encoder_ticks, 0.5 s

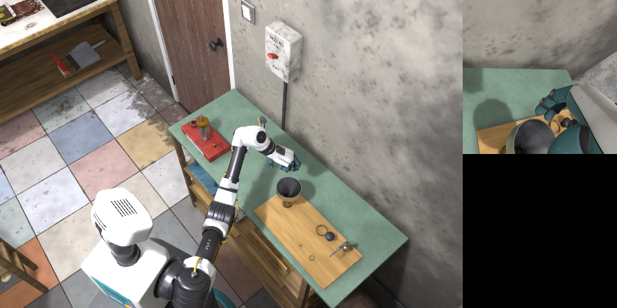R joints 61 -15 59 -47 -106 62, 629 -193 225, 0 0 -100, 37 -93 0, 70, tips 15 4 124, 24 89 125, 6 89 125, -10 40 66, -22 39 60. Torso joints 337. Base. Camera -173 -513 1496, 49 34 -81, 49 -87 -7
2747,1873,2724,1517,845,2753,70,15,4,124,24,89,125,6,89,125,-10,40,66,-22,39,60,337,0,0,2048

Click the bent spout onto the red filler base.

2748,1872,2721,1516,845,2755,70,14,4,124,24,89,125,6,90,125,-10,40,65,-22,39,60,337,-9,-26,2038
